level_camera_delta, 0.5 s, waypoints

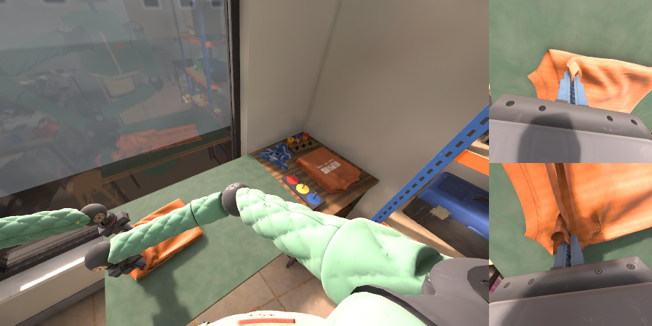R -442 836 239, 19 97 16, 75 -25 61, 4. L -568 836 393, 19 97 16, 75 -25 61, 4. Base. Head -12 43. Camera 879, 1 69 73, 100 -1 0

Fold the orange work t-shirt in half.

R484508488499500501515 L484508488500500500515 B500500500 E500500
